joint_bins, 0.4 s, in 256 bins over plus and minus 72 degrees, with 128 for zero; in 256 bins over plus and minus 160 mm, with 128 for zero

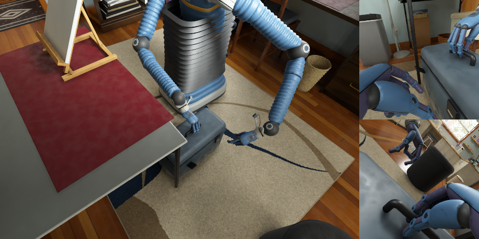R joints 56 -10 -93 75 51 -35 -10, 416 492 356, -1 21 -98, -7 97 21, 6, tips 14 25 146, 24 46 142, 6 45 142, -11 50 138. L joints -40 40 33 92 124 -47 -48, 257 684 352, 14 -60 -78, -99 -13 -8, 36, tips 15 -5 144, 15 -77 142, 6 -34 81, -9 -32 71. Torso joints 166. Camera 937 992 1462, -36 -45 -81, -80 60 3

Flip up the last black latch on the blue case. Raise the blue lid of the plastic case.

128 128 128 128 128 128 128 0 128 128 128 128 128 128 128 128 128 128 128 128 122 130 121 141 107 154 134 79 128 128 128 128 128 128 128 128 128 128 128 128 128
